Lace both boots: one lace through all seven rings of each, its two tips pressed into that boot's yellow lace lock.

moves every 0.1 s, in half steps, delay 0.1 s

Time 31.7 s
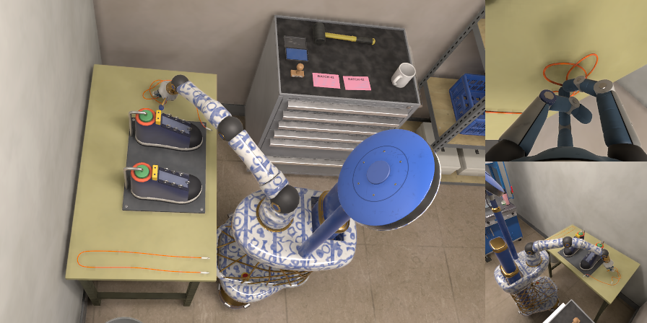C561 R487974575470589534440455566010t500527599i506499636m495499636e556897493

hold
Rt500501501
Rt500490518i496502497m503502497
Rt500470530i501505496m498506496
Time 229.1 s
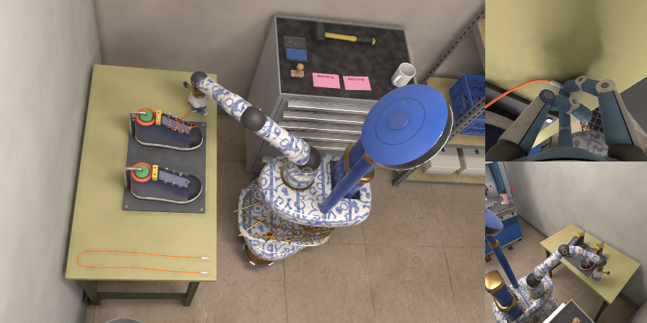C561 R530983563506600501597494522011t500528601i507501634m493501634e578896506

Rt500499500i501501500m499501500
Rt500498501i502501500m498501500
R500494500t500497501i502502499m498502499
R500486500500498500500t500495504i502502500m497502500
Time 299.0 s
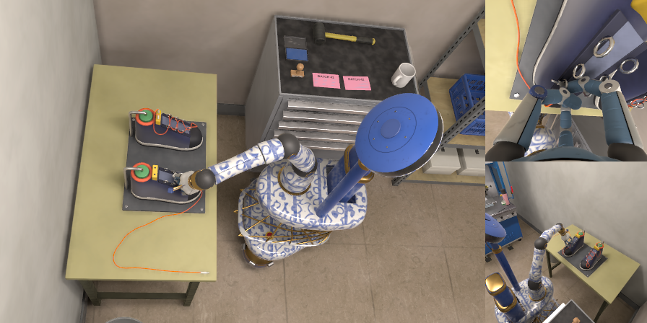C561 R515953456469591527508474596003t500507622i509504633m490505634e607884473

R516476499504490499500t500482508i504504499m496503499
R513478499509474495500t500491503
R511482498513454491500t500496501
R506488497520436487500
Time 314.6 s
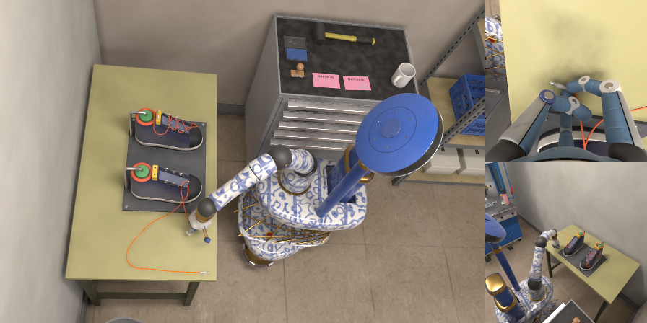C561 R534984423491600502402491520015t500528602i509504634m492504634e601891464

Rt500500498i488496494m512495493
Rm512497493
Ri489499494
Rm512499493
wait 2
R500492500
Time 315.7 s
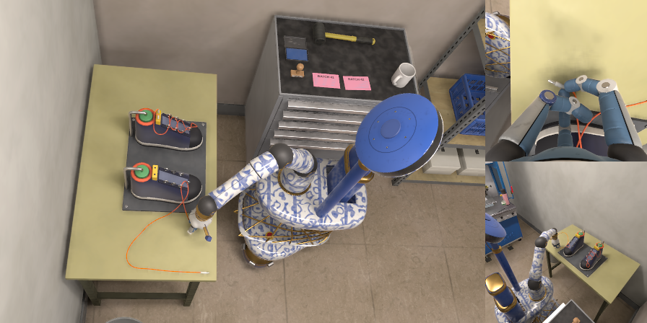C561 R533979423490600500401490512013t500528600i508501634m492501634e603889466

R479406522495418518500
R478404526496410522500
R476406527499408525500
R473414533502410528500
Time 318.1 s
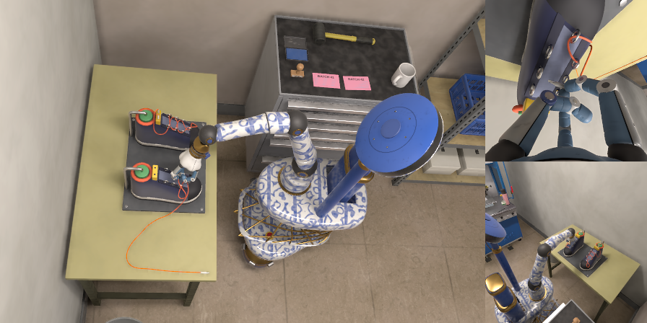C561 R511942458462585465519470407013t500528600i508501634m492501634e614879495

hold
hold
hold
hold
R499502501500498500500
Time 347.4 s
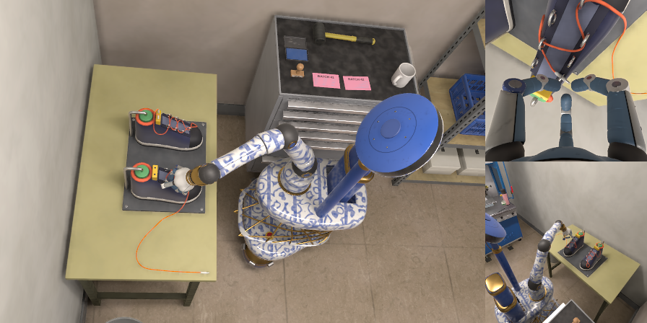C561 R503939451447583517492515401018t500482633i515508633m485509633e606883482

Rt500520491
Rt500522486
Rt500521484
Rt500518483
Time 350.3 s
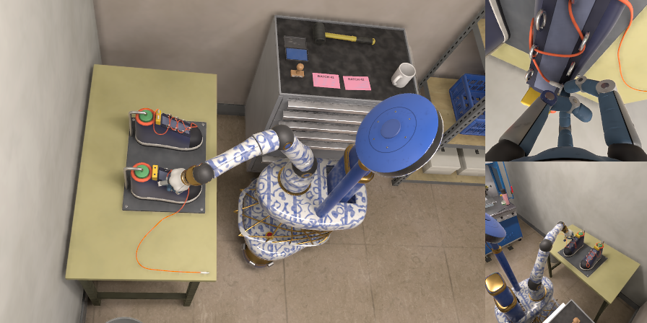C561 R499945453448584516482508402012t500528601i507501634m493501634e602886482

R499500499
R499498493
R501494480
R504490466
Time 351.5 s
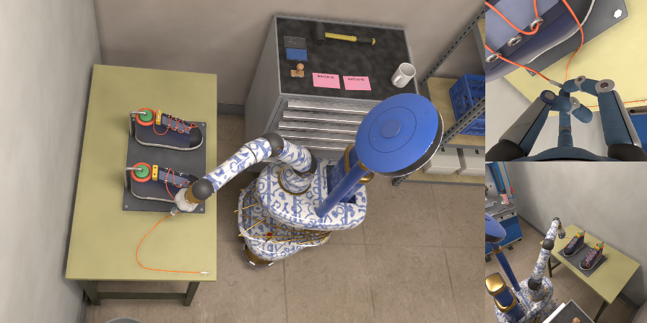C561 R515949430473596508548521415012t500528600i507500634m493501634e594892477

R572530472500412462500
R568526473496420466500
R552522480495440474500
R532514487495462483500
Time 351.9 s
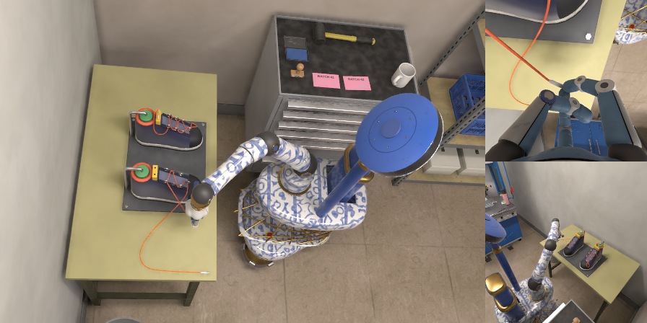C561 R531956423498600501593502463012t500528600i507500634m493501634e590895480

R514506495495480491500
R504502499497494497500
hold
hold
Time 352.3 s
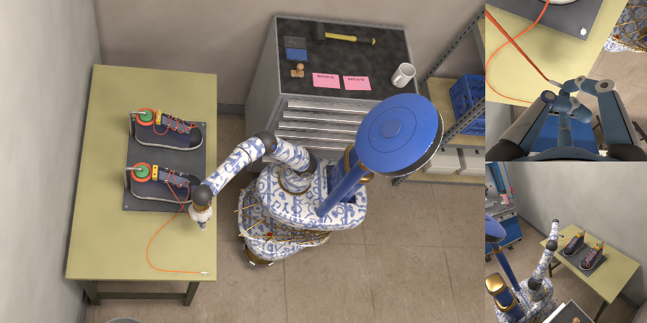C561 R535958421506600499598494481012t500528600i507500634m493501634e589896481

hold
hold
R509512498
R519530494
R532554487
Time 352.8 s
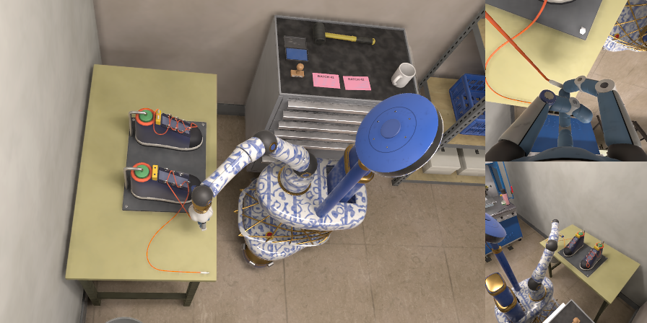C561 R536959421506600499598494481012t500528600i507500634m493501634e589896481

R539572483
R533576486
R520570492
R493552504
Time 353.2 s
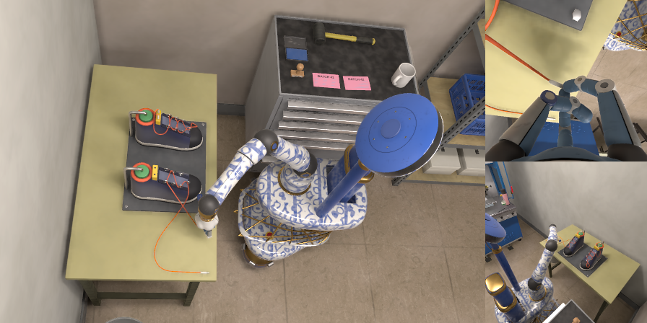C561 R543973418506600499598494481012t500528600i507500634m493501634e589895481

R468534516
R461522520
R465516518
R478510512
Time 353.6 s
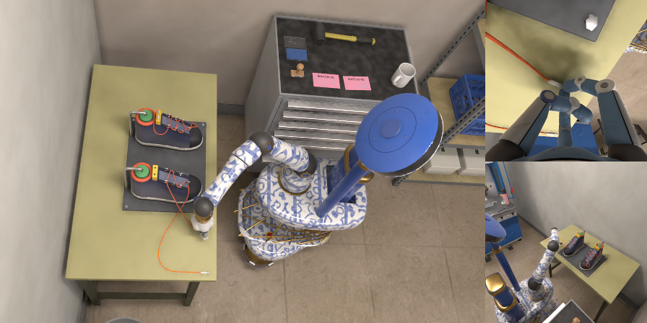C561 R539982420506600499598494481012t500528600i507500634m493501634e585899482

R491508505
hold
hold
hold
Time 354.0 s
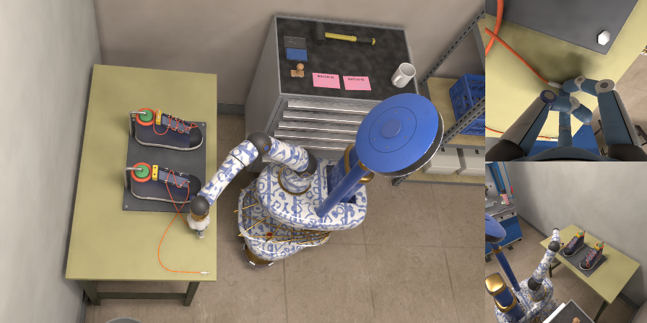C561 R536984422506600499598494481012t500528601i507500634m493501634e584901482

hold
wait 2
Ri494500497m506499497
Ri499500500m501500500
Rt500499500i501501500m499500500
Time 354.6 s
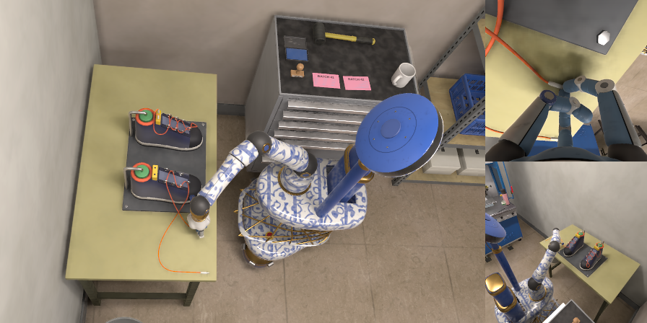C561 R536984422506600499598494481012t500528600i507500634m493501634e584901482

Rt500498501i502501500m498501500
R500492500t500497501i502502499m498502499
R500484500t500495504i502502500m497502500
R500476500500508500500t500481518i505505499m494505499
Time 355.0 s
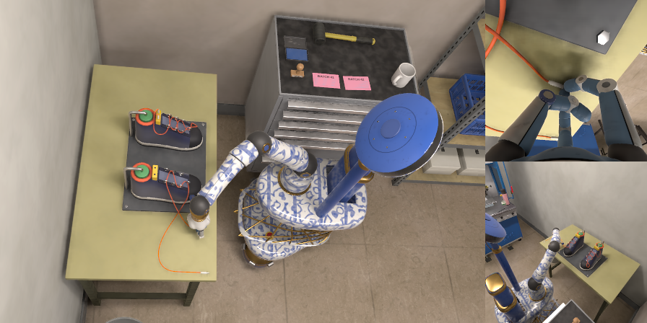C561 R536983422506600499598494481013t500526601i509501634m491502634e584901482

R499472501501518501500t500472523i508508499m491507499
R497476500504538502500t500470522i506506499m494506499
R497486500504560502500t500475515i503504500m498503500
R496492501504576502500t500484509
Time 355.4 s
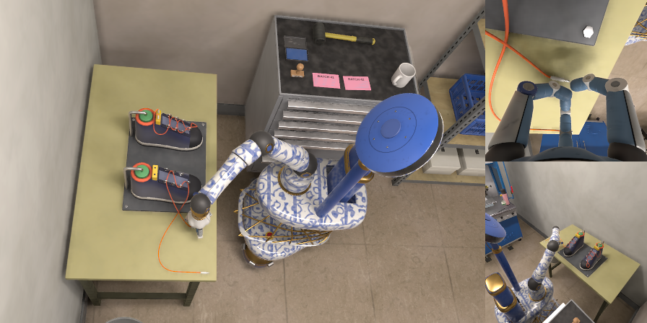C561 R535978422505600499591495460010t500496626i515508633m484508633e586899481

R496496501504586502500t500490505i500501500m501500500
R494500500503588503500
R496500501504590504500
R496498501504590504500t500499500
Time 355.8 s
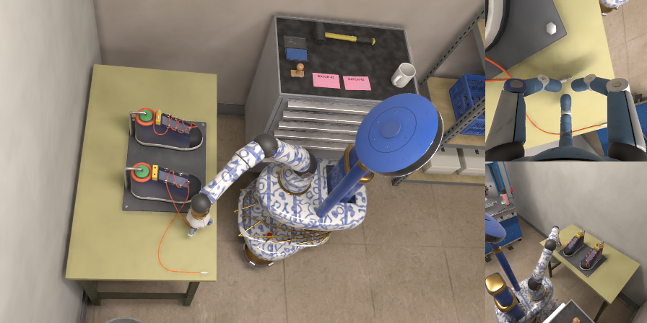C561 R534977422502600499549498413018t500483633i515509633m484509633e589896478

R494498500501588504500t500499500
R496498501501590504500
R494498503501590504500
R494498500498590504500
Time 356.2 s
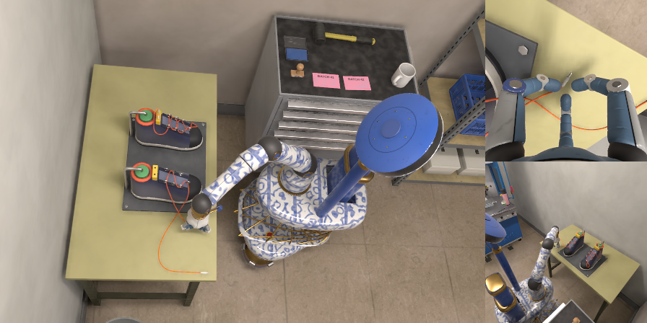C561 R533977422499600500482500402019t500483633i515509633m484509633e593894474

R494498500498590504500
R496500501498590504500
R496500501497588506500e510494491
R496498501497588506500
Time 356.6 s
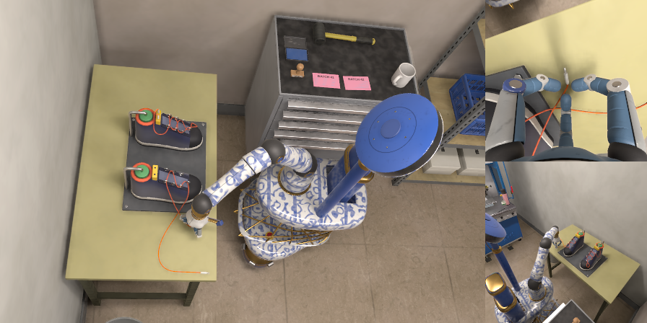C561 R531977422496600501424497435019t500482633i515509633m484509633e596893470

R496498501497590506500
R496498501497586506500
R496498501496578504500
R496500501496558504500
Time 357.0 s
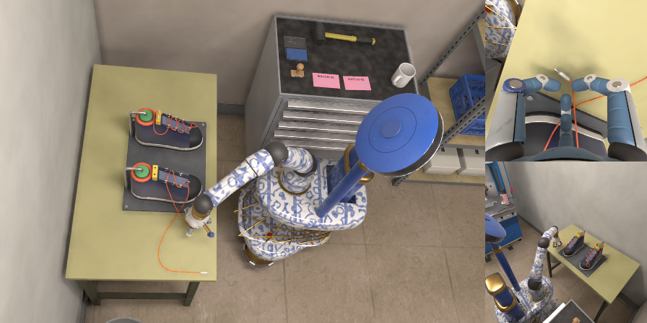C561 R530976423493600501400493495019t500482633i515509633m484509633e598892468

R497500500497536503500
R500500500499518501500
hold
hold
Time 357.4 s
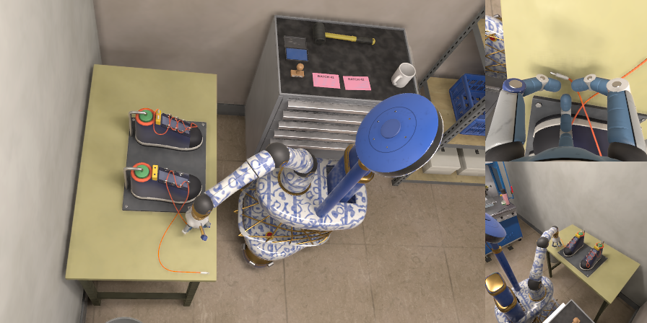C561 R530976423492600501402492519019t500482633i515509633m484509633e599892466

hold
Rt500509507
Rt500514501
Rt500520491
Rt500522486
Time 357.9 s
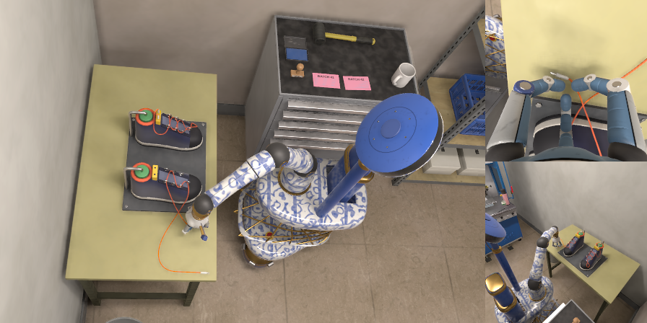C561 R530976423492600501402492519012t500493636i515509633m484509633e599892466

Rt500520484
Rt500518483
Rt500516481
Rt500513484
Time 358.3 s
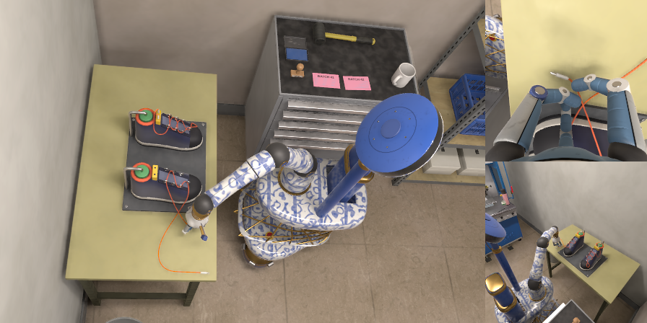C561 R530976423492600501402492519019t500518615i515509633m484509633e599892466

Rt500508490
hold
Rt500501498
hold
hold
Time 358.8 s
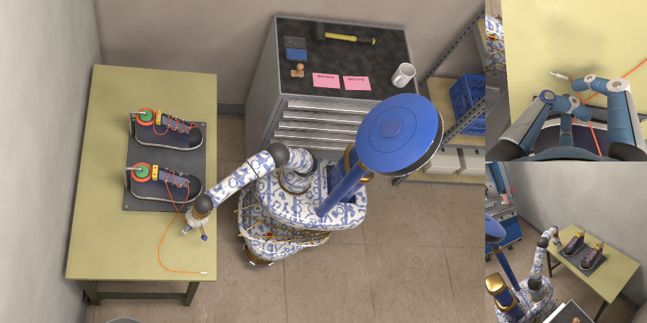C561 R530976423492600501402492519026t500528602i515509633m484509633e599892466

R501504501500496500500t500500501
R503510500501494501500
R504518499501492501500
R506524497500490500500
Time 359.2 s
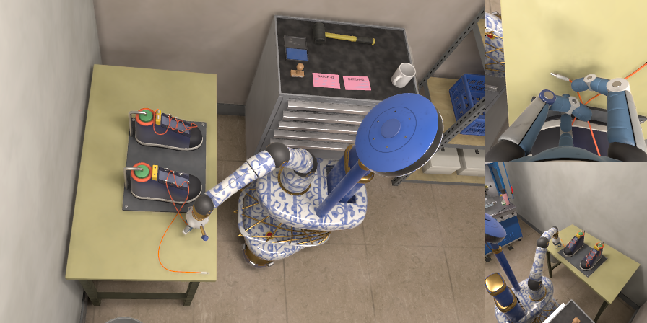C561 R530978423491600502402491516026t500528603i515509633m484509633e599892466

R503524497500492500500t500500498
R501522499500494500500
R500516500
R499508501
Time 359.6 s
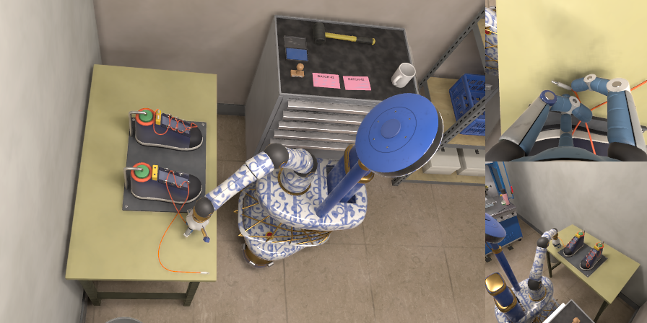C561 R531983422491600501401491510026t500528601i515509633m484509633e598892466

hold
R501500501t500500501
hold
Rt500500502
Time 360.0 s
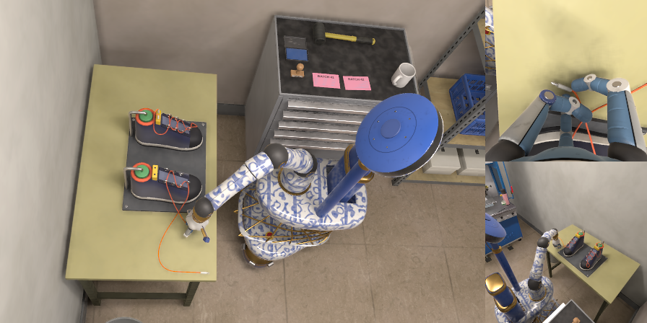C561 R531984422491600501401491510026t500528601i515509633m484509633e598893466

Rt500500501i492496502m508496502
Ri491495500m509495500
Rt500500498i491495498m510495498
Ri489494495m511494495
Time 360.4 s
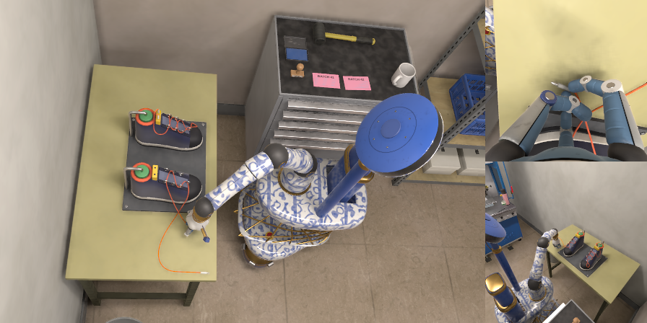C561 R531984422491600501401491510017t500528602i509505634m491505634e598892466

Ri489494494m511494494
Rm511495494
Ri489498494m511497494
Rt500500501i489499495m511499494
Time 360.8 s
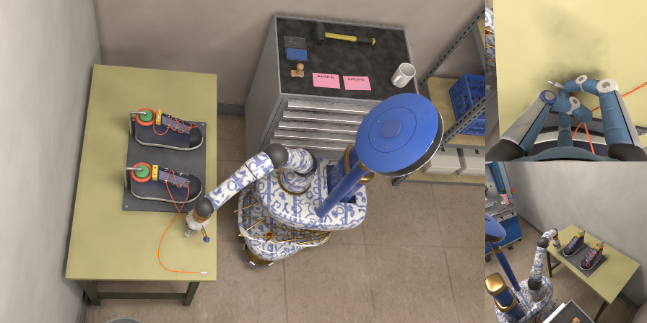C561 R531984422491600501401491510014t500528600i508501634m492501634e598892466

hold
Rt500500502
hold
hold
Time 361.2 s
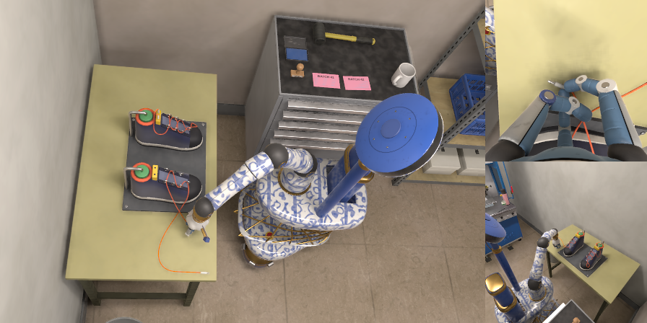C561 R531984422491600501401491510013t500528602i508501634m492501634e598892466

R500492500
R499478501499498501500
R497452506493494510500
R492430512486488518500
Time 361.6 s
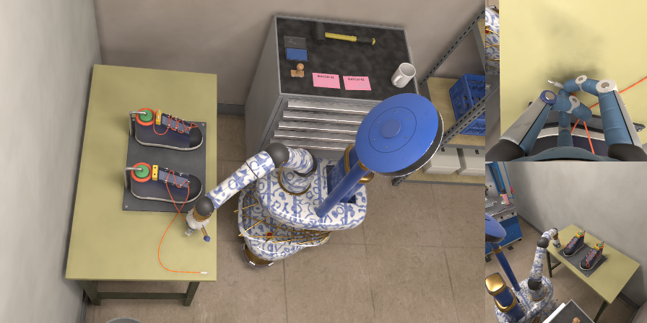C561 R531980422490599500401490509013t500528603i508501635m492501635e599892466

R491416519482482525500
R488408522477478532500
R488404525477478537500
R485404528477478540500
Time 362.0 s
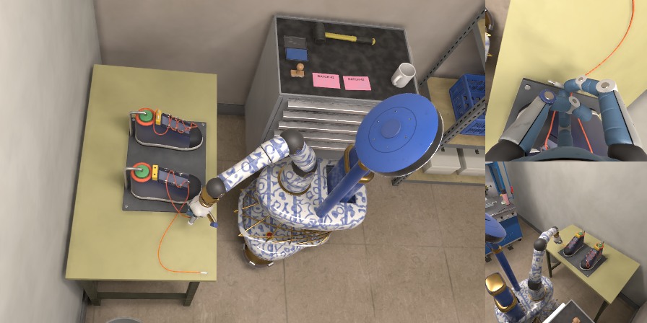C561 R528961426470594483405469498013t500528603i508501635m492501635e611882476

R479408527478478542500
R473412530481478542500
R466420534483478543500
R457424539483480543500
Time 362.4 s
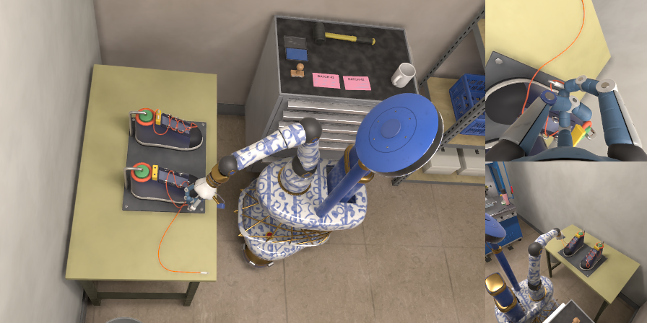C561 R522941432447576462420440490013t500528603i508501635m492501635e626875486

R451426542484482545500
R450428543484484547500
R447434543485486549500
R446444542487486550500
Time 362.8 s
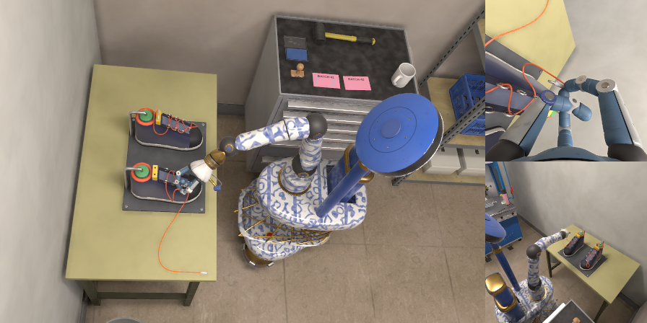C561 R511924441431550447447416490013t500528603i508501635m492501635e632874490

R441464546487488550500
R437482550487492550500
R437498550487494550500
R440510547488496546500
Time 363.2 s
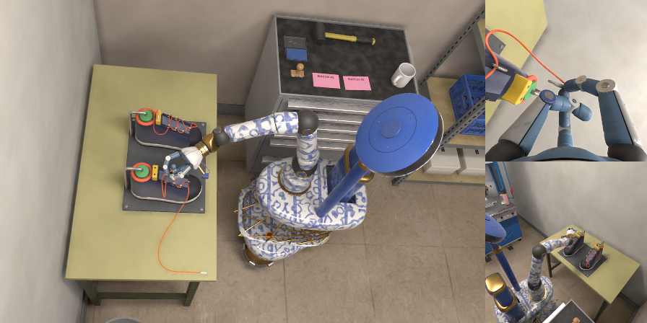C561 R498916451423518439481402495013t500528603i508501635m492501635e624876495

R452522533491498535500
R467528517493500522500
R483526502495500513500
R494520497
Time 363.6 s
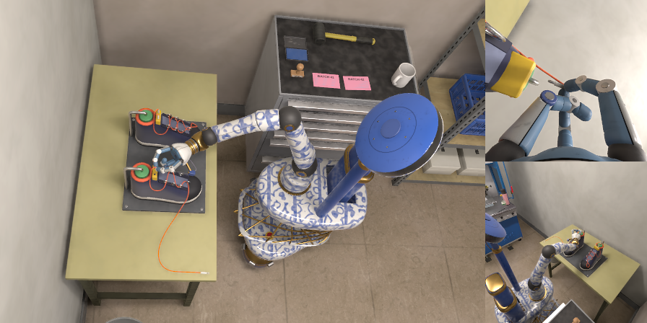C561 R489920458422497438503400501013t500528603i508501635m492501635e609882500

R499510496
R500504497
hold
hold
